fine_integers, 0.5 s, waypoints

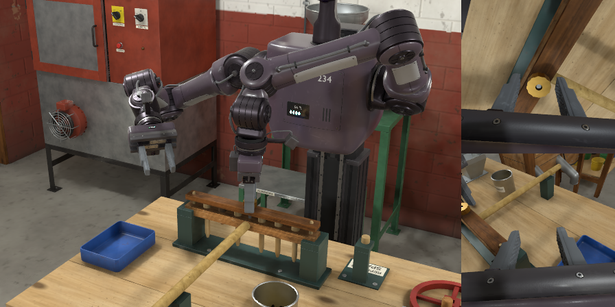R 501 -219 1053, 63 64 -44, 71 -70 0, 48. L 471 1 1007, 0 0 -100, 92 39 0, 47. Base. Camera 1561 558 1631, -81 -45 -38, -49 87 0
50128,-21858,105321,-21795,-9103,-13638,4798,47094,82,100731,-17328,-26156,-7,4654,0,0,0

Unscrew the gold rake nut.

50149,-21851,105286,-21800,-9106,-13635,4798,47150,74,100786,-17266,-26167,-10,736,1,0,0
